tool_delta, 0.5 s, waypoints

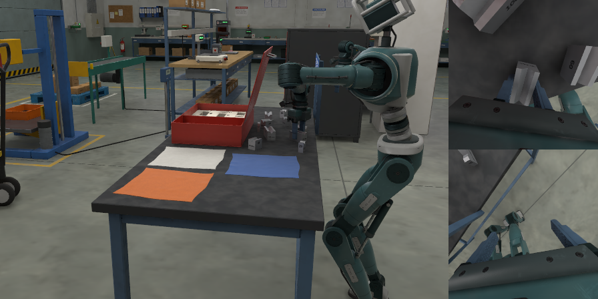R 609 323 2219, 1 100 -1, 70 0 72, 110. L 330 479 1862, -1 100 1, 74 0 67, 36. Base. Camera 503, 0 28 96, 100 -1 0

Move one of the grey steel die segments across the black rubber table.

L500500483500499499464 B500500500
